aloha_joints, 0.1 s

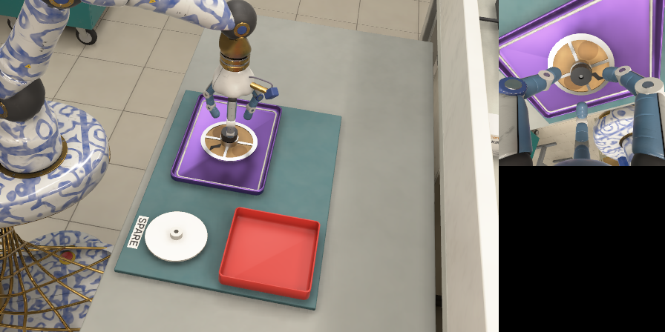R joints 42 22 39 100 -15 64 167, 493 -83 87, 0 -1 -100, -96 -26 0, 62, tips 0 -39 147, 34 19 146, -33 19 147. Torso joints 434. Base. Camera 229 -1126 1057, 20 67 -72, 97 -23 6
[0.734, 0.376, 0.689, 1.738, -0.270, 1.124, 2.914, 0.43, 0.000, -0.039, 0.147, 0.034, 0.019, 0.146, -0.033, 0.019, 0.147, 0.434, 0.000, 0.000, 0.000]

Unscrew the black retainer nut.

[0.731, 0.380, 0.687, 1.747, -0.273, 1.112, 2.917, 0.43, 0.000, -0.038, 0.147, 0.033, 0.019, 0.147, -0.032, 0.019, 0.147, 0.434, 0.000, 0.000, 0.000]
